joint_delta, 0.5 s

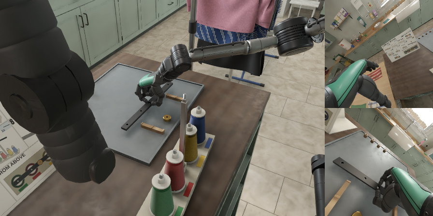R joints 45 21 -52 65 19 -59 49, 620 -159 33, 0 1 -100, 98 -18 -1, 7, tips 18 31 107, 18 62 108, 6 44 63, -10 41 57, -21 39 54. L joints 86 65 -20 79 66 -115 -2, 417 502 564, 1 1 -100, -100 0 -1, 96, tips 15 12 123, 21 -106 124, 4 -106 125, -13 -107 122, -28 -104 102. Torso joints 413. Base. Camera 316 548 621, 27 -74 -62, -94 -34 -1

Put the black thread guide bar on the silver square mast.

R497516494716492317551493t500508496i502490495m500500500r500500499l501500500
